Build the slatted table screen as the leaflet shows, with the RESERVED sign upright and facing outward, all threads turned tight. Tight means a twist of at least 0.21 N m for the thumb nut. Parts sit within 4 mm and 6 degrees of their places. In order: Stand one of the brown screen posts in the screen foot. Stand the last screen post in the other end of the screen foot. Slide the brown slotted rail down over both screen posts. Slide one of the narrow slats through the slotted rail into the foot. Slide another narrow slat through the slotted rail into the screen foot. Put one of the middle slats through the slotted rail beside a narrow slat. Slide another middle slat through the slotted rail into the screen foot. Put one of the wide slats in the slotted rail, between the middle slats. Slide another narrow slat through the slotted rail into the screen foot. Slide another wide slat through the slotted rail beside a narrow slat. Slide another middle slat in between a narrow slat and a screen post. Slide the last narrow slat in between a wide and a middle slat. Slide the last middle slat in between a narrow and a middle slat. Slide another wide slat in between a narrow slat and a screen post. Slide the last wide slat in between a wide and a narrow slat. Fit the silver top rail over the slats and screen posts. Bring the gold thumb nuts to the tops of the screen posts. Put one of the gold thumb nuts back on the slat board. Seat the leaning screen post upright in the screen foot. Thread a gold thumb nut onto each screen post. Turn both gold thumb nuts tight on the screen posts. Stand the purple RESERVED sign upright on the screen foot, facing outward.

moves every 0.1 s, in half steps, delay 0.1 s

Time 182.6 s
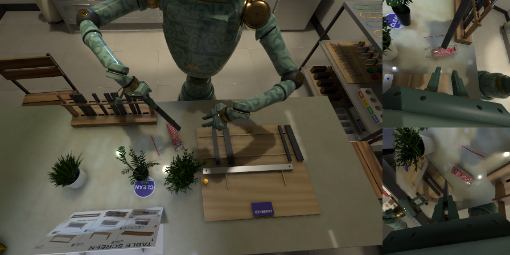C562 R452687377553583485429554546009e386630445 L514704367437576517504482598027e607661398

R369470515523532517500e475456539 L633536497527452465500
R365470517523532517500e479458537 L637536496527450465500
R365470517523532517500 L636536494523450467500
R366470515520534517500 L634534496520448467500
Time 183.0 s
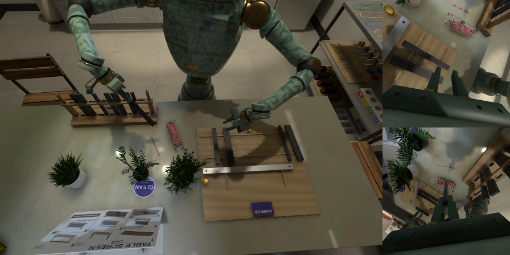C562 R424680380540591489437536569009e380620454 L542712366451587512464467587027e621650405

R366470515519534518500 L636534497517446467500
R365468517517536520500 L637532496514446468500
R365468517516536519500e497470513 L636534494513444469500
R365468517514536520500 L634534496510444469500
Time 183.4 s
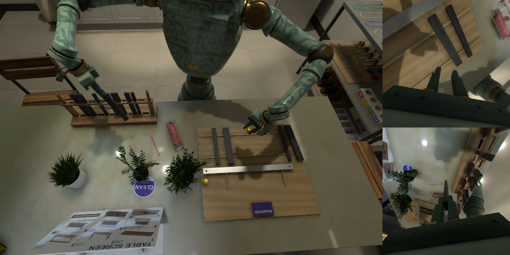C562 R396674384526596493454519587009e378615460 L571719365468595508426470561027e629640412

R365468514513536522500 L634532496506442471500
R366470515512536520500 L634530496503444471500
R366470515509536521500 L634530496500444472500
R365470517509534521500e516488472 L633532495499446473500
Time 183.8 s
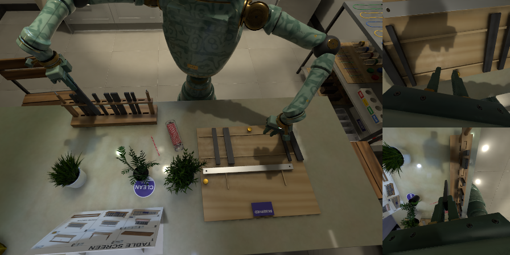C562 R368668387511599497477506597009e379611460 L600727363486599503404486522027e633633417

R374472522507526516500e518494466 L626534497497456479500
R390480528502516513500e513502469 L612536495496470486500
R422494536501508508500e501504496 L582534499498482493500
R455504538 L547528500498494496500
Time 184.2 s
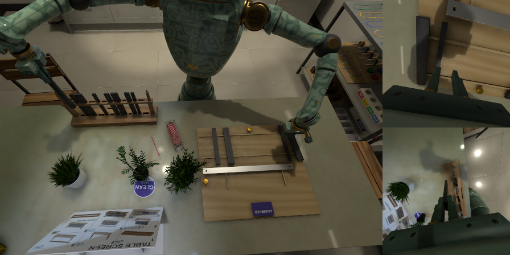C562 R343663392501600499493501600009e382610454 L625734362499600500400499493027e634633418

R478506526 L520518501
R492502512
hold
hold
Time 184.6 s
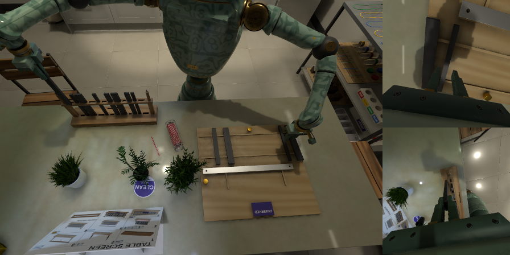C562 R339664396500600499493501600009e380611457 L629737362500600499400500492027e634635418

hold
hold
R500502506 L500510500
R500504513 L500524500502500501500
R499504523502500501500 L500540500
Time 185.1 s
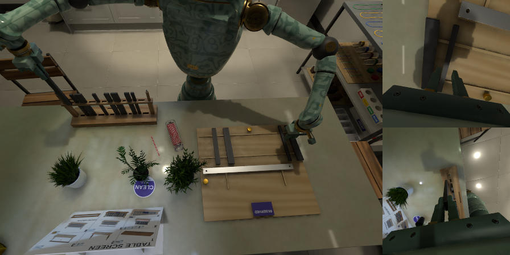C562 R339664397500600500493500600009e380611457 L629738362500600499400500492027e633636418

R498504527 L497550500
R498506521500498500500 L499550502
R500510513500498500500 L500540500
R500516506 L500526500
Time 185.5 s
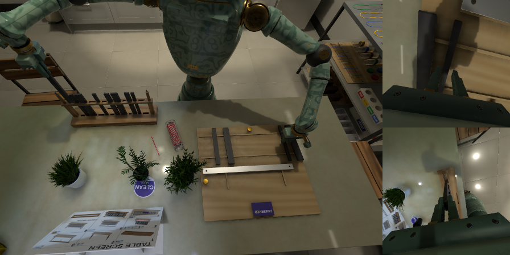C562 R339665401499600500493500600009e377611463 L629748362499600500400499492027e630644416

R500520503 L502514501500502500473
R499516502
R499518502
R500508500
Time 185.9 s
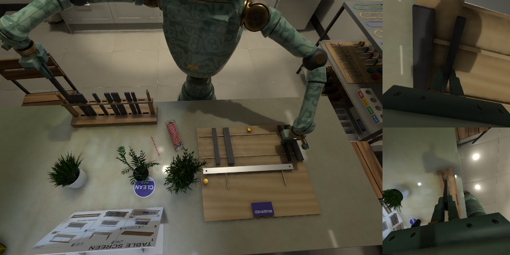C562 R339669402499600500492500600009e377612464 L629752362499600500400499493015e629647415

L500500500
hold
hold
hold
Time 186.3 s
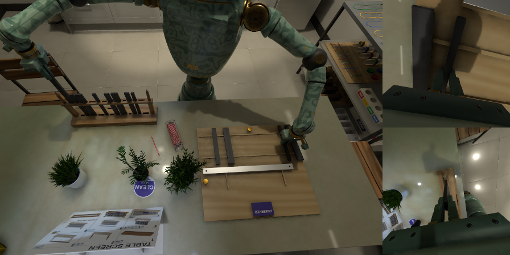C562 R339670402499600500492500600009e377613464 L629752362499600500400499493015e629647415

R502508501 L500488500
R502520501 L502476501
R500540503 L502458501
R500556503 L499446502
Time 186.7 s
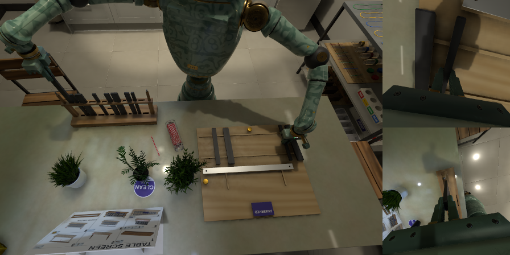C562 R339673402499600500492500600009e376614464 L629749362499600500400499493015e630645416

R502568501 L498452499
R502570501 L500466500
R502568501e502524491 L500482500
R502564501
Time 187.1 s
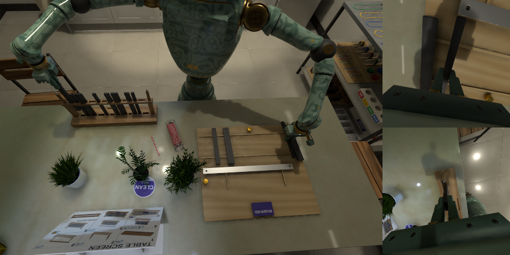C562 R339688402499600500492500600009e376620464 L629740362499600500400499493015e633638417

R502552501
R502540501
R500530500
R500524500
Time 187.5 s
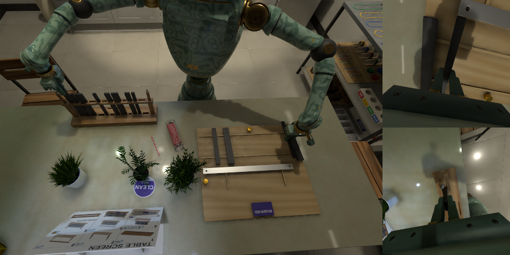C562 R339699402499600500492500600009e377624462 L629739362499600500400499493015e633637417

R502518501
R500520503
R499520502
hold
